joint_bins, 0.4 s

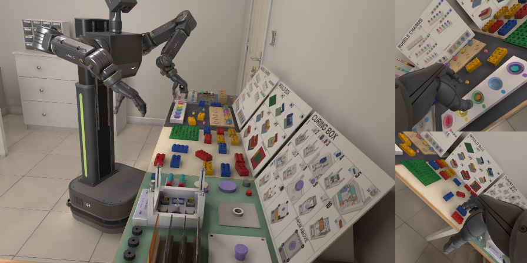R joints -35 107 25 80 131 -51 -43, 519 -485 167, 0 0 -100, 87 49 0, 81, tips 13 -10 103, 18 89 104, 3 90 105, -11 90 102, -24 88 86. L joints 125 13 -131 128 69 -71 139, 427 62 96, 0 -1 -100, -92 -39 0, 28, tips 13 -11 104, 13 -67 105, 5 -36 63, -8 -34 55, -18 -33 50. Torso joints 634. Base. Camera 1171 -1316 515, -39 85 -36, 90 44 8

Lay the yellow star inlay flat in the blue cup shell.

128 128 128 128 128 128 128 255 128 128 128 128 128 128 128 128 128 128 128 128 128 128 128 128 128 128 128 128 128 128 147 128 137 128 131 118 128 127 117 149 128 128 128 128 128 128 128 128 128 128
